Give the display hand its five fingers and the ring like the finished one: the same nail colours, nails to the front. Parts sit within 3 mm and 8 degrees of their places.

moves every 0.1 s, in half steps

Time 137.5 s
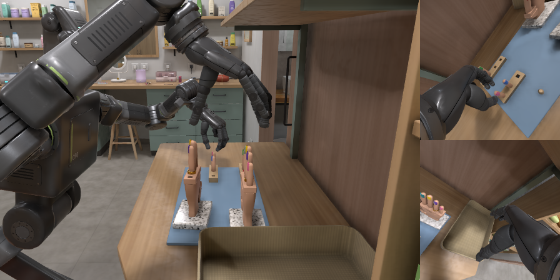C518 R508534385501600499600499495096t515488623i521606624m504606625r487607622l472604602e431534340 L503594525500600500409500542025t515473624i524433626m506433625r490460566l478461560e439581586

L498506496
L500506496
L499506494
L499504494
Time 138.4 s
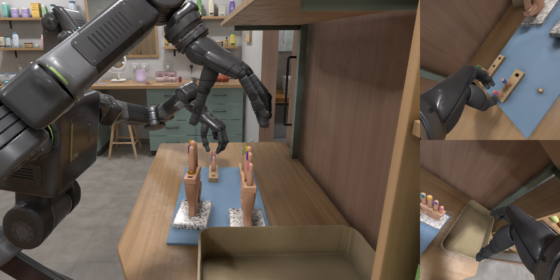C518 R508535385501600499600499495096t515488623i521606624m504606625r487607622l472604602e431534340 L502597525500600500409500542025t515473624i524433626m506433625r490460566l478461560e438581587

L496530497
L498528496
L499520494
L499512494
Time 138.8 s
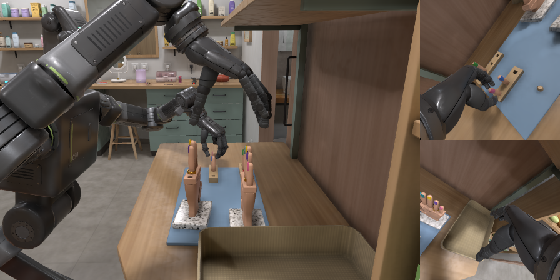C518 R508534385501600499600499495096t515488623i521606624m504606625r487607622l472604602e431534340 L502602526500600500409500542025t515473624i524433626m506433625r490460566l478461560e436583587

hold
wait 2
Lt500495500i500506500m500505500
hold
Lt500495500i500506500m500505500
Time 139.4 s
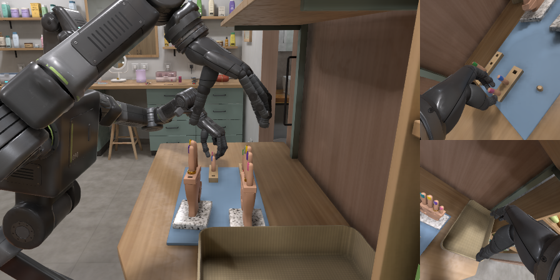C518 R508534385501600499600499495096t515488623i521606624m504606625r487607622l472604602e431534340 L502602525500600500409500542018t515470624i524437626m506437625r490460566l478461560e436583587

Lt500496500i500506500m500505500
Lt500496500i500506500m500505500
Lt499496500i500506500m500505500
Lt499498500i500507500m500506500
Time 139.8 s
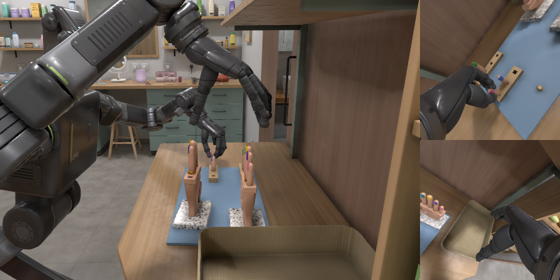C518 R508534385501600499600499495096t515488623i521606624m504606625r487607622l472604602e431534340 L502602525500600500409500542009t515466625i524443626m506442626r490460566l478461560e436583587

Lt500497499i500502499m500502499
Lt501492498i499503498m500503498r500500498l501500498
Lt501489497r500500497
L500498496t501490497m500503498l501500497
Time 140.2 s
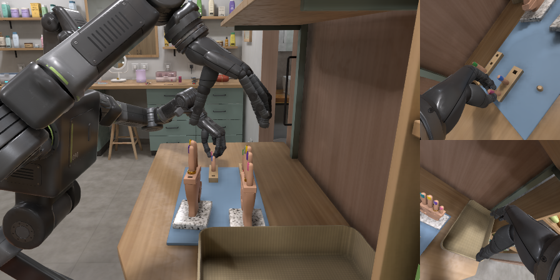C518 R508535385501600499600499495096t515488623i521606624m504606625r487607622l472604602e431534340 L502602525500600500409500542007t515465625i524445626m507442626r490460565l479461558e436583587

L500490496i499505499m499506498r500500497l501500497
L497476495i499506498r500500497
L496462493l500500498
L489450487r500500497l500500498
